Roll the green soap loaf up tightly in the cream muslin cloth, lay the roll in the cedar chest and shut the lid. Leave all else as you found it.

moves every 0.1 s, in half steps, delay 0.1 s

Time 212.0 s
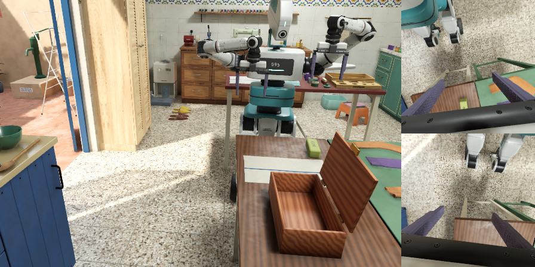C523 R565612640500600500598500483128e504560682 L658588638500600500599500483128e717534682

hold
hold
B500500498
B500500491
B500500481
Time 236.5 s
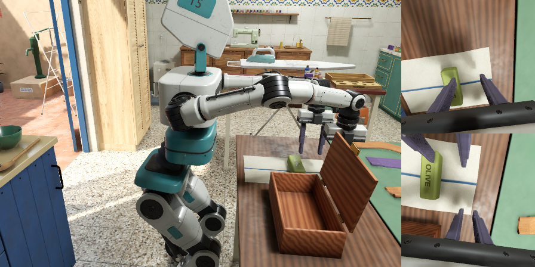C523 R625642499500600504600500490025e555561471 L614642533498599488600501491064e581586606

R505536513e509528504 L576538522494500499500
R505530509 L557540509
R503518504 L530526501
hold
hold
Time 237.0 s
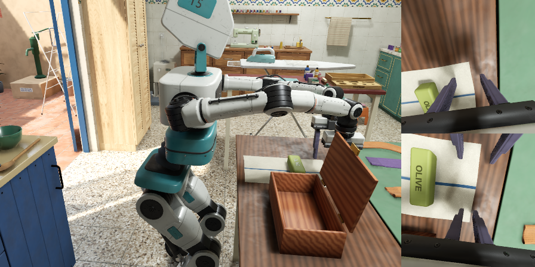C523 R626650502500600504600500490025e558568472 L630650537498599484600501491064e581590604

hold
R500514500 L500514500500500500461
R500528500 L500528500
R500532500 L500530500
R500524500 L501524498
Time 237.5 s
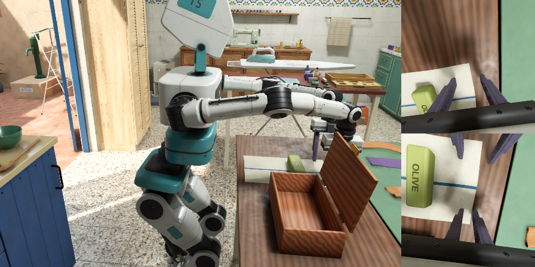C523 R626654502500600504600501490025e558569472 L629654537498599484600501491063e581592604

R500516500 L498516499
R500510500 L498510499
R500508500 L500508500
hold
hold
R500508500500500500476 L500508500500500500476
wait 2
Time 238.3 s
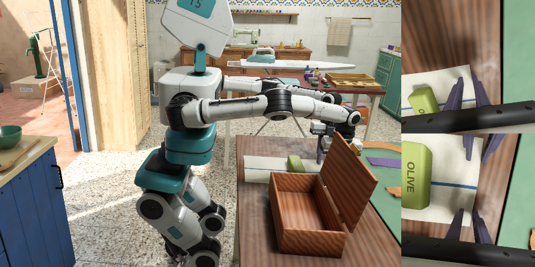C523 R626656502500600504600500490025e559571472 L629656537498599484600500491025e581594604

hold
hold
hold
hold
hold
R495490497500500496500 L495490502500500496500
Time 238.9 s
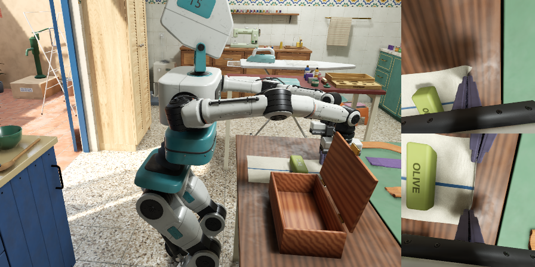C523 R626656502500600504600500490002e558571472 L629656537498599484600500491002e581594604

R487470499498500490500e481468460 L488472503500500491500e504482535
R473448501499500488500 L474448503499500488500e504472539
R461436504499500488500 L463436504499500488500e502468543
R449436505498500490500 L451438506500500491500
R440442505498500490500 L439444507500500491500
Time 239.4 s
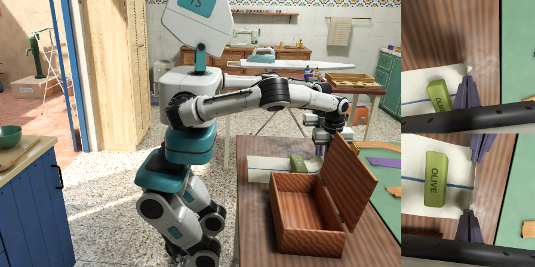C523 R619645503510599503599490490002e552561463 L623645537508598483599490491002e581589613

R431452505500500491500 L430450509500500491500
R421464507500500491500 L422464510500500491500
R423484508498500490500 L425484509500500491500
R429502506498500490500e459466479 L430502507500500491500
R441522503499500493500e473482483 L442522506500500491500
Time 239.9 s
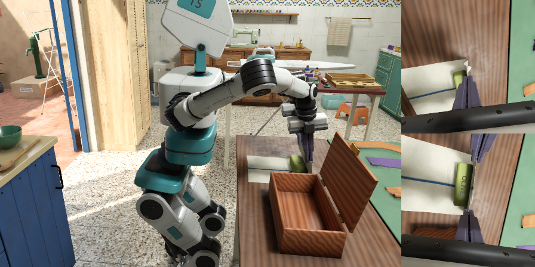C523 R599635505521598502597480491002e538546451 L603635539518597482598480491002e580584624

R453536502500500491500e488506479 L454536505500500491500
R466540502498500490500e498516481 L465538504498502490500
R477534502498500490500e503516488 L477534502500502491500
R488520501e503512493 L489520504501500494500
hold
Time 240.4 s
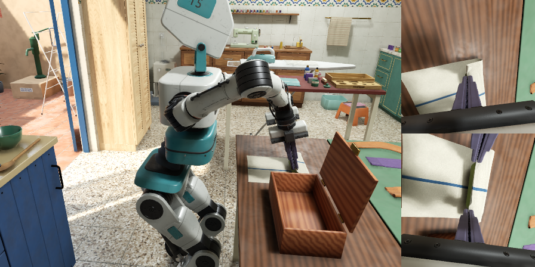C523 R589644505529596501595471491002e535547447 L593644540527595481595471491002e579588627

R500500500
L500500500
hold
R501500498500500500540 L500500500500500500540
R500500500500500500540 L500500500500500500540
R500500500500500500540 L500500500500500500540
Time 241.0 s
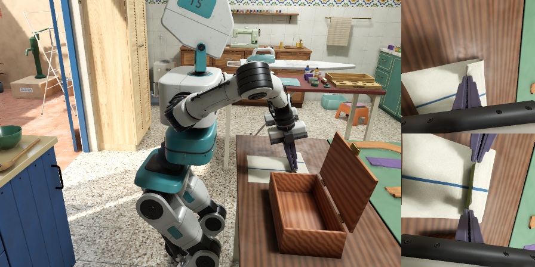C523 R589644505529596501595471491002e535547446 L592644540527594481595471491002e579588627

R500500500498500499540 L500500500500500500540
R500500500498500499540 L500500500500500500540
R500500500500500500540 L500500500500500500540
R500500500500500500538 L500500500500500500536
hold
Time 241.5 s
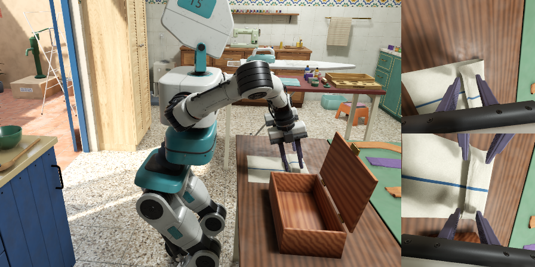C523 R589644505529596501595471491042e535547447 L592644540527594481595471491042e579588627

hold
hold
hold
hold
R503490504501500503500 L502492514502500501500
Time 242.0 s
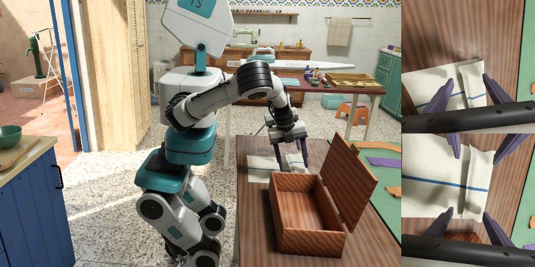C523 R589644505529596501595471491079e535547447 L592644540527594481595471491078e579588627

R507474512500500509500 L505480540506498507500
R514468526499500515500 L511470565507498512500
R522478543499500522500 L519464586510500516500
R529492551500502524500 L527464599512500517500
R530502554500502524500 L532470601512498517500e475482557
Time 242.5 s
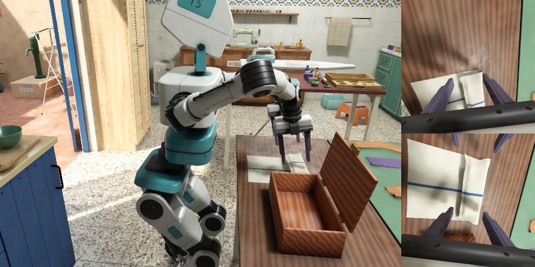C523 R592639511519598500598481491079e540547452 L595638554519597487597479490078e576585637

R524516547501500522500 L536476601514498518500e478484547
R517534534500500518500 L536480601514498518500e480488537
R510548520499500511500 L533484589510498516500e484488525
R505552509e515528516 L529488569509498513500
R502540501 L521492545
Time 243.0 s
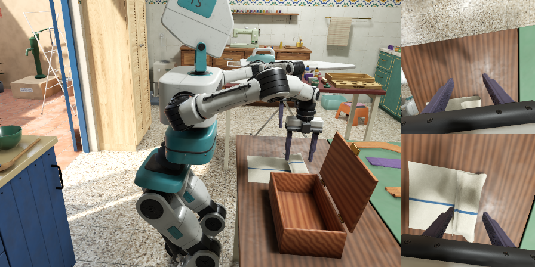C523 R598645522499600500600501490079e552556467 L604631581503600497599497490078e570581649

R501518498 L509498519504500502500
hold
L501500498
R500500500
R500500500500500500460
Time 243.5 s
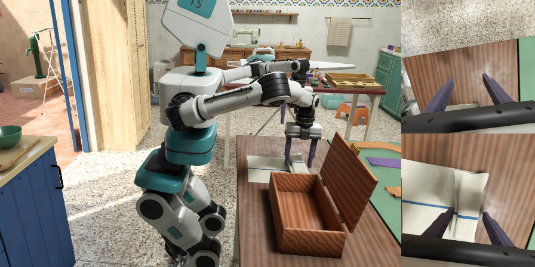C523 R598650522500600500600500490079e553558468 L607630587499600500600501490078e570580650

R500500500500500500460
R500500500500500500460
hold
hold
R500500500500500500460
R500500500501500498490
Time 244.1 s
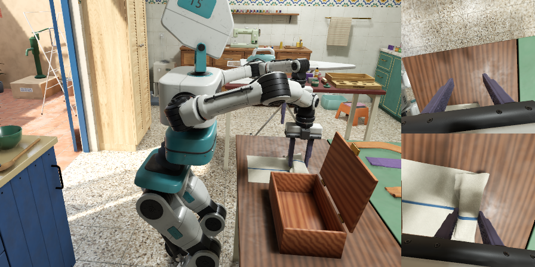C523 R598651522500600500600500490050e553558468 L607630587500600500600500490078e570580650

R508496497500500482490
R517492497496500463490
R524490496492500446500
R526488497493500435500
R523492498493500435500
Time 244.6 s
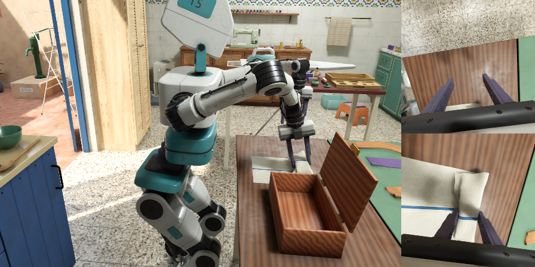C523 R602649521532595496594468491050e549550467 L607630587499600500600501490078e570580650

R521496499493500439500
R521498499492500441500e523520531
R521502497494500442500e542560518
R517502501497500454500e539560521
R510500502498500477500
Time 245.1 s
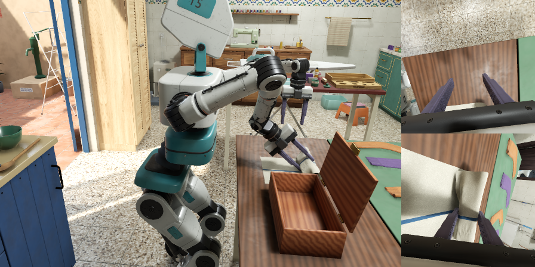C523 R607648521578562493562422494050e550549475 L607630587500600500600500490078e570580650

hold
hold
hold
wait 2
R503502499
hold
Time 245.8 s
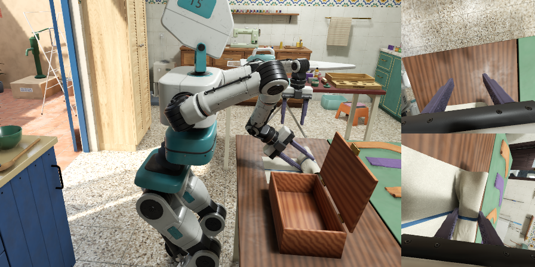C523 R608648521581558492557418495050e553553477 L607630587500600500600500490078e570580650

hold
R501500498500500500510
R501500498500500500507
hold
hold
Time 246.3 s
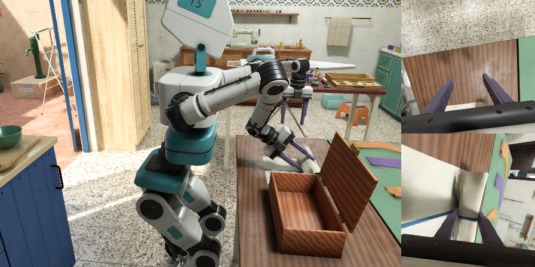C523 R608648521581557493557418495059e553553477 L607630587500600500600500490078e570580650

R498502499501502503500
R487500499502502525500
R475496502502500552500e467466447
R471492504505500555500e469474443
R473492505507500547500e477482465
